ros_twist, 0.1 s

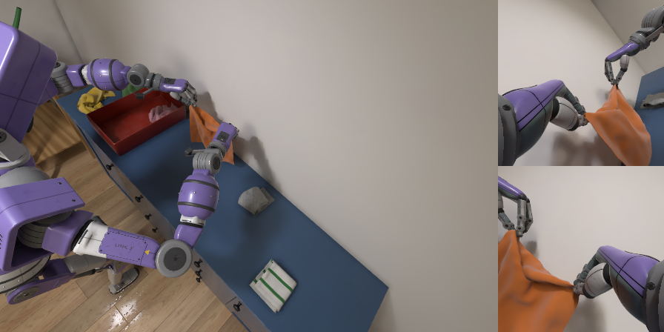R 662 -228 256, 60 21 -77, 72 26 64, 0, tips 16 38 125, 21 49 125, 4 47 126, -13 47 122. L 661 -20 257, 39 -51 -76, -47 60 -65, 0, tips 15 -43 124, 21 -54 126, 3 -48 124, -12 -47 121. Base. Camera 180 -614 1000, 49 26 -83, 67 -73 16

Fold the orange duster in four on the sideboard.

right_twist: {linear: {x: 0.000, y: 0.000, z: 0.000}, angular: {x: 0.00, y: 0.00, z: 0.00}}
right_gripper: {position: 0.000}
right_thumb: {thumb_x: 0.000, thumb_y: 0.000, thumb_z: 0.000}
right_index: {index_x: 0.000, index_y: 0.000, index_z: 0.000}
right_middle: {middle_x: 0.000, middle_y: 0.000, middle_z: 0.000}
right_ring: {ring_x: 0.000, ring_y: 0.000, ring_z: 0.000}
left_twist: {linear: {x: 0.000, y: 0.000, z: 0.000}, angular: {x: 0.00, y: 0.00, z: 0.00}}
left_gripper: {position: 0.000}
left_thumb: {thumb_x: 0.000, thumb_y: 0.000, thumb_z: 0.000}
left_index: {index_x: 0.000, index_y: 0.000, index_z: 0.000}
left_middle: {middle_x: 0.000, middle_y: 0.000, middle_z: 0.000}
left_ring: {ring_x: 0.000, ring_y: 0.000, ring_z: 0.000}
cmd_vel: {linear: {x: 0.000, y: 0.000}, angular: {z: 0.00}}
